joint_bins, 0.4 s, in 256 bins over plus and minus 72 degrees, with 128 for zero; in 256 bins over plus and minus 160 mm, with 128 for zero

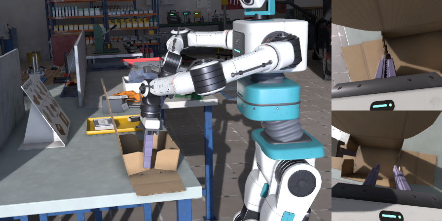R joints 92 33 -103 116 64 -63 82, 470 -44 920, 37 24 -90, 18 -97 -18, 46. L joints 81 35 -98 97 74 -76 72, 488 157 840, 11 2 -99, 14 -99 0, 3. Torso joints 385. Base. Camera 472 1609 1355, -4 -97 -22, -100 5 -4

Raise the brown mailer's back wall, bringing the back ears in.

128 129 116 147 93 109 153 100 128 128 128 128 128 128 128 9 129 128 128 128
